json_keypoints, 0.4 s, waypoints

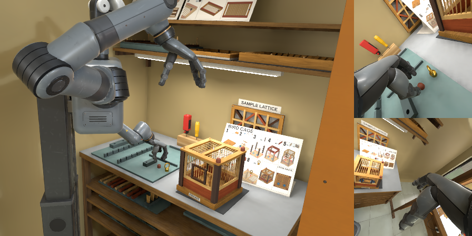R 301 -241 1441, 0 0 -100, 100 0 0, 96, tips 17 -13 122, 29 106 123, 6 107 125, -18 107 121. L 349 364 898, 3 2 -100, -89 -45 -4, 33, tips 17 -22 124, 26 -72 125, 6 -72 124, -13 -40 66. Camera 95 -1092 1588, 22 93 -29, 98 -21 6
{"right": {"points": [300.6, -241.1, 1560.8, 242.6, -241.1, 1440.8, 358.6, -241.1, 1440.8], "thumb": [16.9, -12.7, 121.9], "index": [29.1, 106.0, 123.5], "middle": [5.6, 107.0, 124.6], "ring": [-18.0, 106.8, 121.1]}, "left": {"points": [345.3, 361.7, 1018.4, 325.0, 352.1, 897.5, 372.6, 376.0, 899.4], "thumb": [16.5, -22.1, 123.8], "index": [25.8, -71.9, 125.0], "middle": [5.6, -72.0, 124.4], "ring": [-13.1, -40.3, 66.4]}}

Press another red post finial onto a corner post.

{"right": {"points": [300.9, -241.3, 1560.8, 242.9, -241.4, 1440.8, 358.9, -241.3, 1440.8], "thumb": [16.8, -12.7, 121.9], "index": [29.1, 105.9, 123.5]}, "left": {"points": [345.1, 362.7, 991.2, 325.2, 352.2, 870.4, 372.6, 376.0, 872.2], "thumb": [16.4, -21.5, 123.8], "index": [26.1, -71.8, 125.1], "middle": [5.6, -72.5, 124.3], "ring": [-13.2, -40.3, 66.5]}}
